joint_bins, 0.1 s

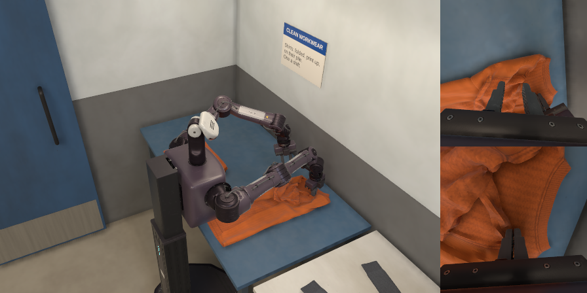R joints 93 -10 -137 23 -62 41 32, 689 -77 828, 10 3 -99, 97 23 10, 2. L joints 118 17 -123 74 -60 29 36, 620 87 951, 15 -14 -98, 89 -40 20, 30. Torso joints 650. Base. Camera -459 -1181 2237, 38 72 -58, 88 -48 -1

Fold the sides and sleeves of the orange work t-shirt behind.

129 130 133 131 127 124 127 0 128 128 128 128 128 128 128 68 128 128 128 128
